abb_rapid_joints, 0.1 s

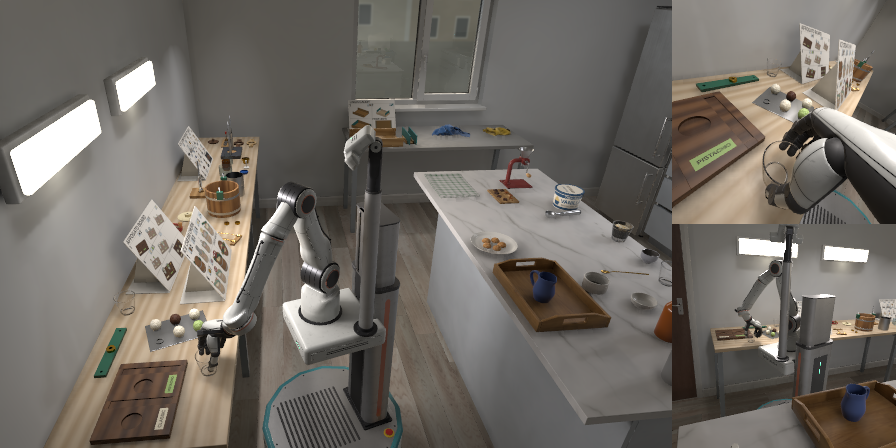R joints -28 12 133 -72 60 142, 502 57 63, 28 3 -96, 13 -99 1, 66, tips 21 22 177, 30 110 178, 6 109 178, -17 104 173, -39 106 155. Torso joints 472. Base. Camera 552 1334 1242, -34 -82 -47, -93 37 1
MoveAbsJ [-28.2,11.9,133.2,-71.7,60.4,142.5], vmax, fine, tool0;
g_MoveTo 66.3;
Set_thumb [21.0,21.6,176.7];
Set_index [30.2,109.7,178.1];
Set_middle [5.8,108.7,177.9];
Set_ring [-17.4,103.8,172.7];
Set_little [-38.8,106.5,155.1];
Set_torso [472.4];
Set_base [0.0,0.0,0.0];

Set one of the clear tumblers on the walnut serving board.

MoveAbsJ [-28.3,11.0,132.8,-71.2,61.3,141.0], vmax, fine, tool0;
g_MoveTo 51.3;
Set_thumb [21.6,34.6,175.4];
Set_index [29.9,100.9,177.0];
Set_middle [5.8,103.8,176.8];
Set_ring [-17.4,104.4,172.6];
Set_little [-38.7,107.1,155.1];
